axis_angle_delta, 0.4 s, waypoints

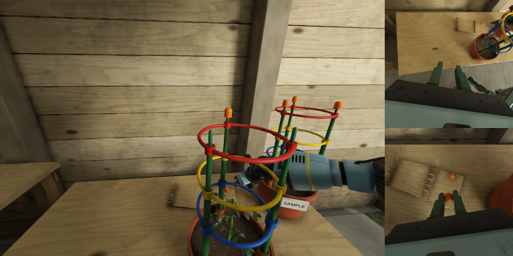R 489 -602 811, 55 -16 -82, -28 -96 0, 21. L 466 110 1195, 34 -46 -82, -80 -59 0, 30. Base. Head -40 19. Camera 200 -60 1308, 72 -61 -33, -64 -77 0

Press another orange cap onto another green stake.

right position: -8.0 3.0 11.9; rotation: 0.06 -0.01 1.00 6.3; gripper: 0.0
base: 0.0 0.0 0.0
